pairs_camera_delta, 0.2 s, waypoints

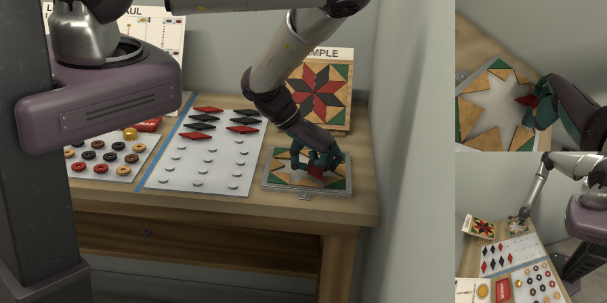R 189 45 1186, 5 89 46, 98 4 -18, 16, tips 17 24 107, 17 68 108, 6 43 68, -9 41 60, -21 40 55. Base. Camera 608, 0 -89 -46

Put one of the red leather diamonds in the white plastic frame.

position x=+0 y=+6 z=+3 rotation rx=-0.2 ry=+0.6 rz=-1.1 grip=-4 thumb thumb_x=+0 thumb_y=+3 thumb_z=-1 index index_x=+0 index_y=-3 index_z=-1 middle middle_x=+0 middle_y=+0 middle_z=+0 ring ring_x=+0 ring_y=+0 ring_z=+0 little little_x=+0 little_y=+0 little_z=+0 | base forward=+0 left=+0 turn_left=+0.0
